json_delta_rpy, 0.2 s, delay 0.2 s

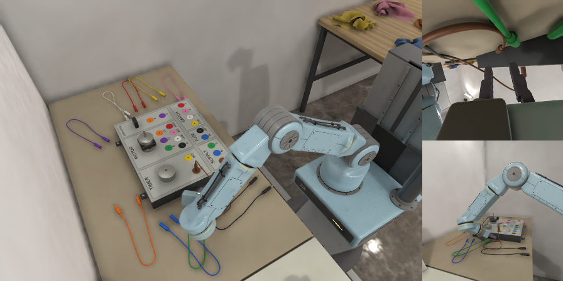R 537 -135 45, -55 -63 -55, 76 -66 -1, 27. Base. Camera 795 353 918, -32 -59 -74, -87 49 -2

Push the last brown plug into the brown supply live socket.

{"arm": {"position": {"x": 0.3, "y": -0.1, "z": -0.6}}}
